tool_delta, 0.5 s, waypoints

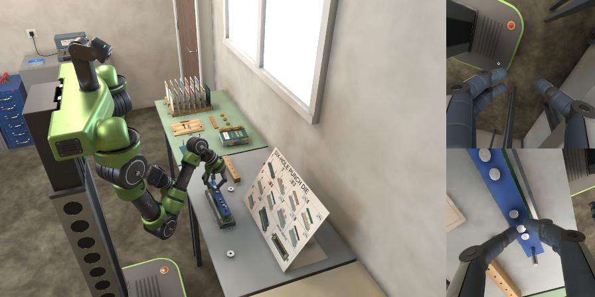R -58 1018 1161, -1 100 2, -100 -1 0, 16, tips 0 -11 145, 12 12 145, -12 33 146. L -267 1138 1156, 0 100 0, 81 0 59, 38, tips 0 28 146, 12 -27 147, -12 -27 147. Base. Camera 1935, -1 57 82, 100 2 0

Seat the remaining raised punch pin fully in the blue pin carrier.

R499499501500500500497t500503499i500497498m500499500 L500500500500500500499t500500500i500500500m500500500 B500500500
